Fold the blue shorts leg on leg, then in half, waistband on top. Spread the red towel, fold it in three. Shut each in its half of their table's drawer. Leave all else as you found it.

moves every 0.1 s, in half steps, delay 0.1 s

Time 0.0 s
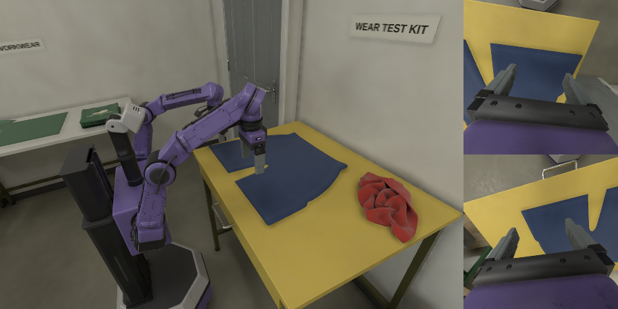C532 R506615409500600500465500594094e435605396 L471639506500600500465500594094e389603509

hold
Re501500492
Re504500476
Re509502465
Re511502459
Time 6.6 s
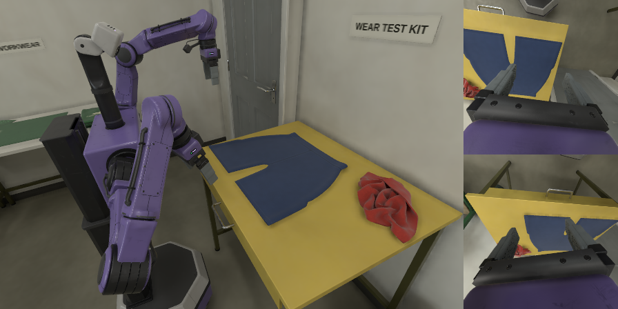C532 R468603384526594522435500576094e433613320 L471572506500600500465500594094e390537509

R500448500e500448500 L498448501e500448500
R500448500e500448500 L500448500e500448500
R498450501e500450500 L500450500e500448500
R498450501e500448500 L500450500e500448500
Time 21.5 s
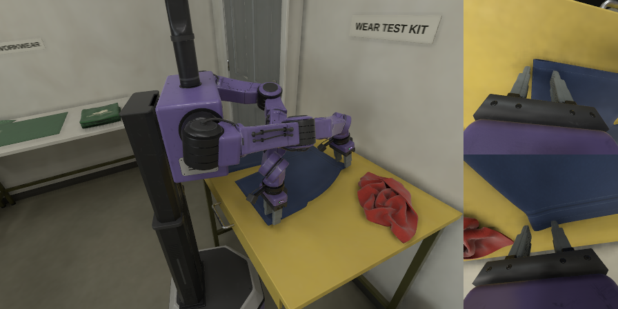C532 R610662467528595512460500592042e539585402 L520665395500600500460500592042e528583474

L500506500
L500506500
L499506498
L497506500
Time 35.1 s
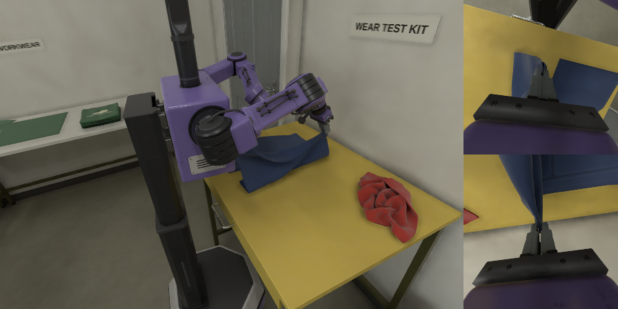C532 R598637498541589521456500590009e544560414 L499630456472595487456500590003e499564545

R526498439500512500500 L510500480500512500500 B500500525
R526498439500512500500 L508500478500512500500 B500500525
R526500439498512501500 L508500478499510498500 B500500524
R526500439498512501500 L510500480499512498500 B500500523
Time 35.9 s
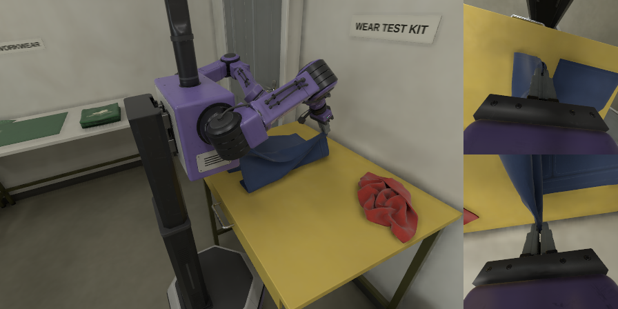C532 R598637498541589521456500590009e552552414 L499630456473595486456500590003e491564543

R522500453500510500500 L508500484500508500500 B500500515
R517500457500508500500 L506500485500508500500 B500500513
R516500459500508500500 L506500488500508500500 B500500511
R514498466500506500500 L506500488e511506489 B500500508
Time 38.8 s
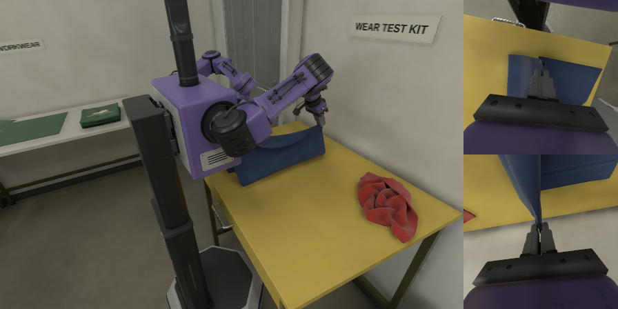C532 R594632507541590518460500592009e551550422 L489623474472595487460500592003e468561556

hold
R500500500
hold
hold
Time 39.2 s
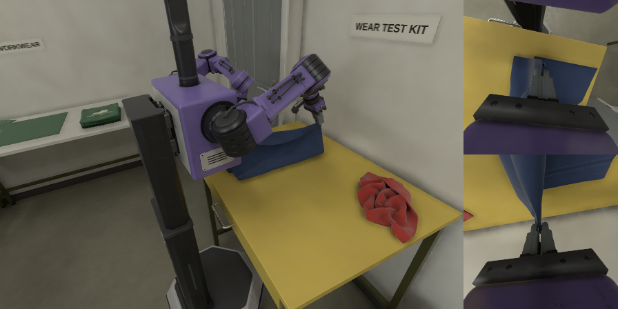C532 R593631509541590518460500592009e550551424 L487622477472595488460500592003e465560558

hold
hold
hold
hold
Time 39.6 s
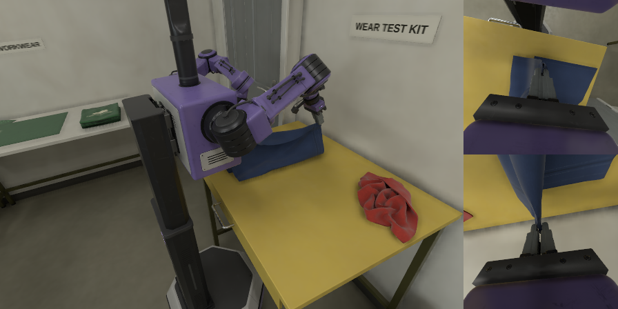C532 R593631509541590518460500592009e550551424 L487622477472595488460500592003e465560557

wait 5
L500500500
R500500497 B500500501
R502500496e506506495 L502500499 B500500503
R504498495 B500500506
R504498492500502500500 L503500498500502500500 B500500509
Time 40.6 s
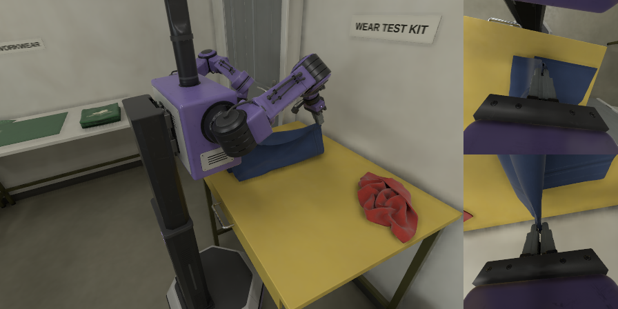C532 R593631509541590518460500592009e550551424 L487622477472595488460500592003e464560558

R506498488 L503500498 B500500511
R508500484500504500500 L505500496500504500500 B500500513
R511500479500504500500 L505500494500504500500 B500500516
R515500473500506500500 L508500491500506500500 B500500518
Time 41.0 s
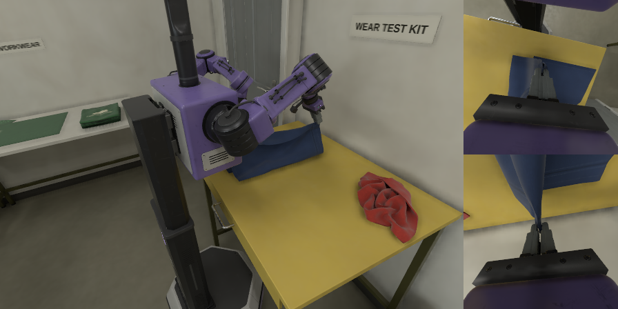C532 R592631511540590518458500591009e551551425 L487622477472595487458500591003e462560557

R518498468500506500500 L510500490500506500500 B500500520
R522500463500508500500 L513500490500508500500 B500500521
R525498458500508500500 L514498489500508500500e524506492 B500500523
R527500454500510500500 L514498489500510500500 B500500523
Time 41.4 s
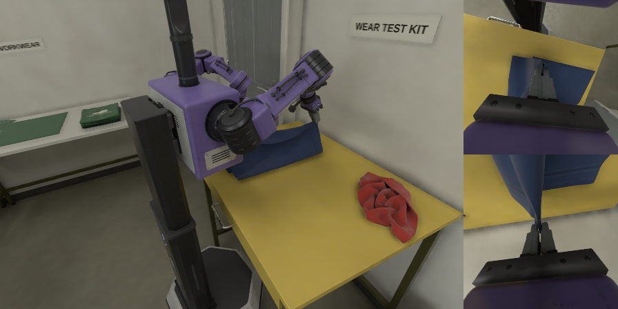C532 R590631514540590519457500590009e553548428 L486622478472595487456500590003e458560557

R529498449500510500500e518488468 L516500488498510501500 B500500524
R529500449500510500500 L517500486500510500500 B500500525
R531500445500510500500 L519500485500510500500 B500500525
R531500445500512500500 L519500485500510500500 B500500525
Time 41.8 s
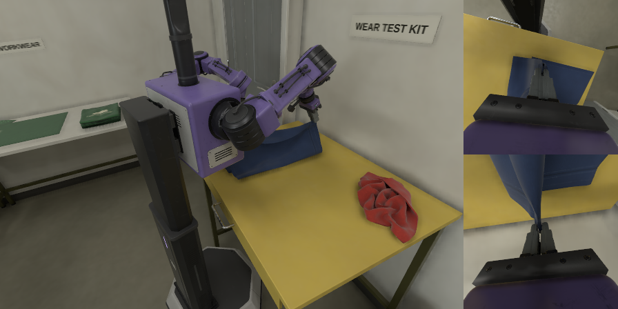C532 R589631516539590520455500589009e556546430 L485622478472595486455500590003e454561555

R533500444498512501500 L518500484500512500500 B500500524
R533500444498512501500e516488465 L518500484499512498500 B500500523
R533498444500512500500e516488462 L517500486499512498500 B500500522
R531500445500510500500e516488462 L519500485500510500500 B500500521
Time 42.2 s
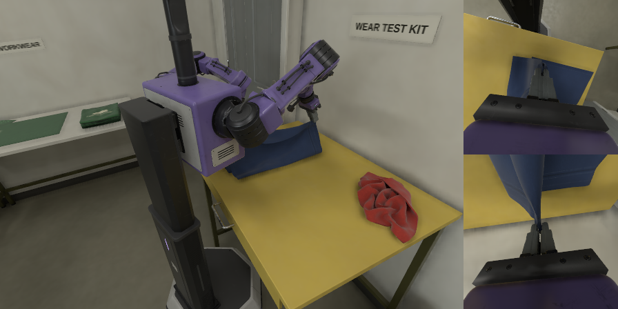C532 R589631516539590520455500590009e558543431 L485622478472595487455500590003e451560553

R531498448499510498500e514488466 L517500486500510500500 B500500519
R530500451499510498500 L515498486500510500500 B500500517
R527500454500510500500 L516500488500510500500 B500500515
R524500459500508500500 L514500489500508500500 B500500513
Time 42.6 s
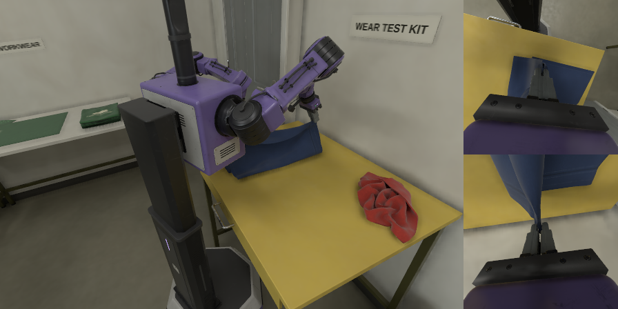C532 R590631515539590520456500590009e561541431 L485622478472595487456500590003e449561551

R522498463500508500500 L513500490500506500500 B500500510
R518500468500506500500 L510498490500506500500 B500500508
R516500472500506500500 L507498492 B500500505
R513500477 L505500494500504500500
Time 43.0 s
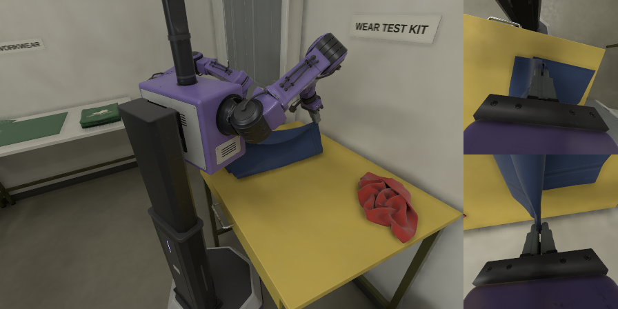C532 R591631513540590519457500590009e562539430 L486622478472595487457500590003e448560549

R509500483500504500500 L506500495500504500500e509512498
R507498487 Le508508497
R505500491 L503500498
hold
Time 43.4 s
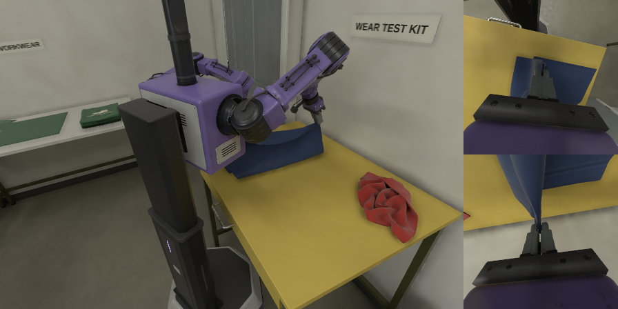C532 R593631510540590518459500591009e563538429 L487622477472595488459500591003e450561548

hold
hold
hold
R496502508 L495502509
R491504517498500501500 L489504521500500497500
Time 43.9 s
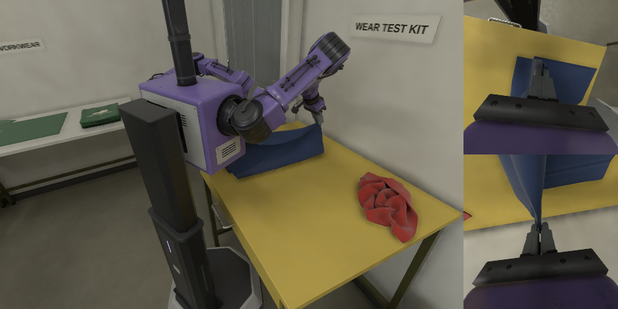C532 R593631509540590518459500591009e563538428 L487622477472595488459500591003e450561548

R486506531 L479508539502500496500
R481508540498500504500 L471510551502500493500e441508525
R479512544 L469514557504500492500e432512527
R478514547498500504500 L468518560504500492500e428518525
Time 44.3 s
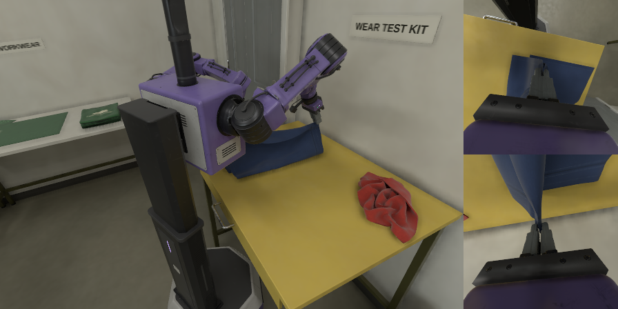C532 R591632513539590517459500591009e562540432 L485623482474596488459500591003e444561551

R480516546 L470522559505500494500e429518522
R480516543498500504500 L471524558504502495500e428520521
R480518543 L472526555504502495500e428524518
R481520540499500506500 L472528555504500492500e424524513
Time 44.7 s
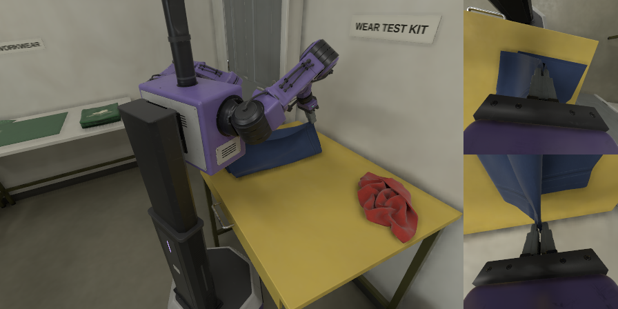C532 R588635521537591516459500591009e560544439 L479627492479597490459500591003e431565556

R481524540 L472530555504500492500e422524510
R482524539498502504500 L472530555504500492500e425526505
R481526538498500504500 L473532554504500492500e429526500
R483526536 L475536552505500494500e429528500
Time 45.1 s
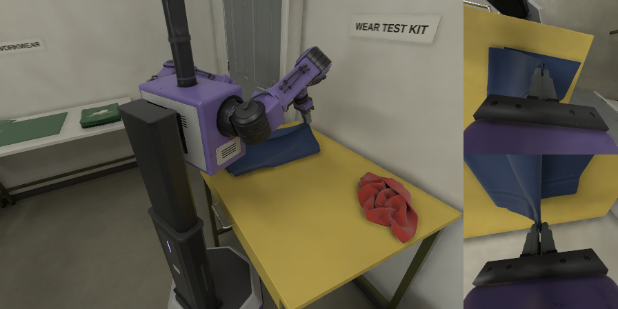C532 R584639528535593515460500592009e557550445 L475632502483598492460501592003e418569557

R483530534500500503500 L476542551504500492500
R485530532500500503500 L477542548504500492500
R485532529498500504500 L478544547504500492500
R486534528 L479548544505500494500
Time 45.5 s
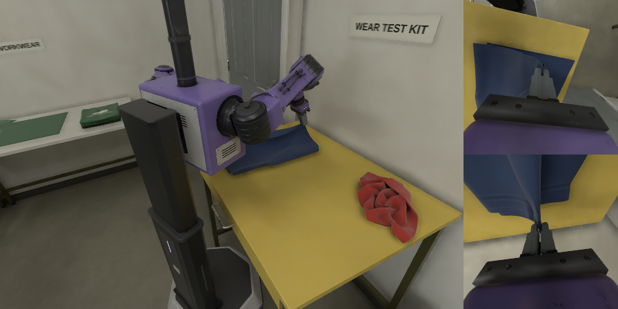C532 R582643534533593514460500592009e554557451 L471638510487599494460501592003e406574557

R485536527500500503500 L481552540505500494500
R487536525500500503500 L482552539504500492500
R487538523501500504500 L482554539504500492500
R489536521501500504500 L483552536504500492500
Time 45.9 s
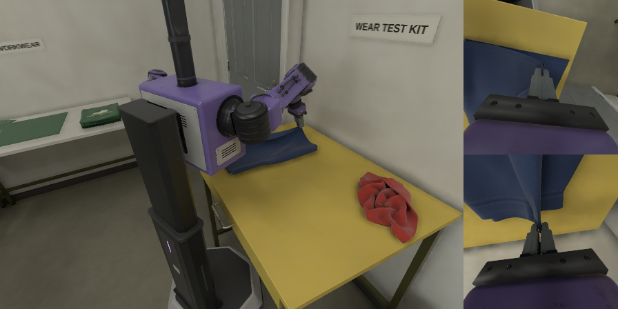C532 R579650539531594513460501592009e551564456 L467647518492600496460500591003e396578555

R491532517500500503500 L486546531504500495500
R493524513 L490536523504500495500
R496516508 L493522513
hold
